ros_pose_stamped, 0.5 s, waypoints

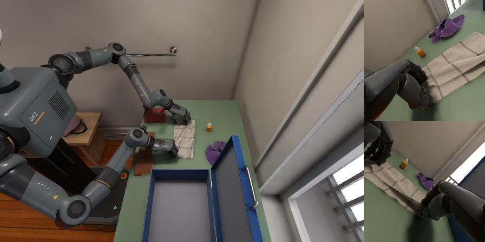R 582 25 25, 34 0 -94, 94 2 34, 0, tips 16 40 124, 24 51 125, 6 49 125, -13 48 121. L 611 229 21, 4 0 -100, -100 -1 -4, 41, tips 17 -18 124, 26 -77 125, 6 -75 124, -15 -76 121. Base. Camera 666 -450 825, -5 65 -76, 100 5 -2
right_pose: {position: {x: 0.5822, y: 0.0248, z: 0.0251}, orientation: {x: 0.690, y: 0.702, z: 0.120, w: 0.124}}
right_gripper: {position: 0.0000}
right_thumb: {thumb_x: 0.0157, thumb_y: 0.0399, thumb_z: 0.1241}
right_index: {index_x: 0.0238, index_y: 0.0514, index_z: 0.1250}
right_middle: {middle_x: 0.0056, middle_y: 0.0495, middle_z: 0.1254}
right_ring: {ring_x: -0.0126, ring_y: 0.0477, ring_z: 0.1212}
left_pose: {position: {x: 0.6109, y: 0.2287, z: 0.0206}, orientation: {x: -0.711, y: 0.703, z: -0.015, w: 0.016}}
left_gripper: {position: 0.0414}
left_thumb: {thumb_x: 0.0167, thumb_y: -0.0179, thumb_z: 0.1239}
left_index: {index_x: 0.0263, index_y: -0.0767, index_z: 0.1245}
left_middle: {middle_x: 0.0056, middle_y: -0.0748, middle_z: 0.1245}
left_ring: {ring_x: -0.0152, ring_y: -0.0756, ring_z: 0.1208}
base: {forward: 0.0000, left: 0.0000, turn_left: 0.000}

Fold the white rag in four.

right_pose: {position: {x: 0.5822, y: 0.0248, z: 0.0251}, orientation: {x: 0.690, y: 0.703, z: 0.120, w: 0.125}}
right_gripper: {position: 0.0001}
right_thumb: {thumb_x: 0.0187, thumb_y: 0.0589, thumb_z: 0.1170}
right_index: {index_x: 0.0229, index_y: 0.0397, index_z: 0.1201}
right_middle: {middle_x: 0.0056, middle_y: 0.0420, middle_z: 0.1217}
right_ring: {ring_x: -0.0131, ring_y: 0.0481, ring_z: 0.1212}
left_pose: {position: {x: 0.6036, y: 0.2292, z: 0.0184}, orientation: {x: -0.712, y: 0.702, z: -0.014, w: 0.016}}
left_gripper: {position: 0.0409}
left_thumb: {thumb_x: 0.0168, thumb_y: -0.0187, thumb_z: 0.1239}
left_index: {index_x: 0.0262, index_y: -0.0757, index_z: 0.1248}
left_middle: {middle_x: 0.0056, middle_y: -0.0748, middle_z: 0.1244}
left_ring: {ring_x: -0.0156, ring_y: -0.0757, ring_z: 0.1208}
